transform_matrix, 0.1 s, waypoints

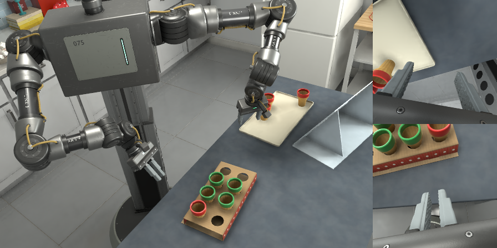R 354 121 973, 38 49 -79, 79 -61 0, 13. L 143 511 994, -29 -5 -96, 14 -99 1, 68. Base. Camera 1224 216 1905, -77 3 -63, 12 99 -11
right matrix: 0.479 0.793 0.377 0.354 0.625 -0.610 0.488 0.121 0.616 0.002 -0.788 0.973; gripper: 0.013
left matrix: 0.948 0.137 -0.286 0.143 0.129 -0.991 -0.047 0.511 -0.289 0.008 -0.957 0.994; gripper: 0.068
base: 0.000 0.000 0.000

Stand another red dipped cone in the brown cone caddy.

right matrix: 0.479 0.792 0.377 0.354 0.625 -0.610 0.487 0.120 0.616 0.002 -0.788 0.973
left matrix: 0.948 0.136 -0.287 0.091 0.129 -0.991 -0.044 0.554 -0.290 0.005 -0.957 0.994
